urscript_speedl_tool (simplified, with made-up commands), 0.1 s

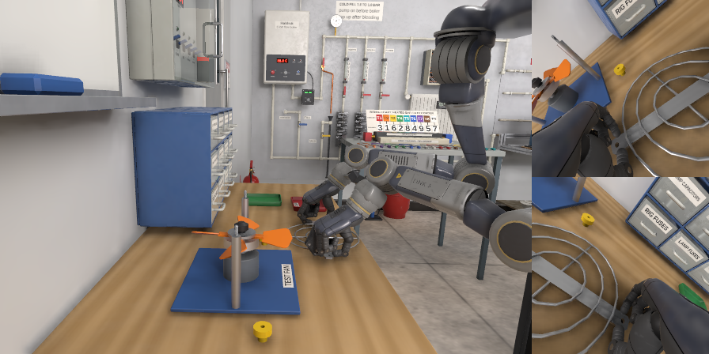R 154 364 1037, -1 100 0, -100 -1 0, 8, tips 17 30 106, 18 63 107, 6 44 69, -10 40 61, -21 39 55. L 154 364 805, -1 100 1, 100 1 -1, 8, tips 17 -30 106, 18 -63 107, 6 -43 71, -10 -40 63, -21 -39 57. Base. Camera 359, 0 21 98, 100 -2 0

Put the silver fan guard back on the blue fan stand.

right: speedl(in_tool([-0.008, -0.003, -0.046, 0.00, 0.00, 0.00]), a=5)
right: rq_move(255)
right: set_thumb([0.000, 0.000, 0.000])
right: set_index([0.000, 0.000, 0.000])
right: set_middle([0.000, 0.000, -0.011])
right: set_ring([0.001, -0.001, -0.012])
right: set_little([-0.006, 0.001, -0.014])
left: speedl(in_tool([0.003, -0.004, -0.048, 0.00, 0.00, 0.00]), a=5)
left: rq_move(255)
left: set_thumb([0.000, 0.000, 0.000])
left: set_index([0.000, 0.000, 0.000])
left: set_middle([0.000, 0.000, 0.000])
left: set_ring([0.000, 0.000, 0.000])
left: set_little([0.000, 0.000, 0.000])
set_base([0.000, 0.000, 0.00])
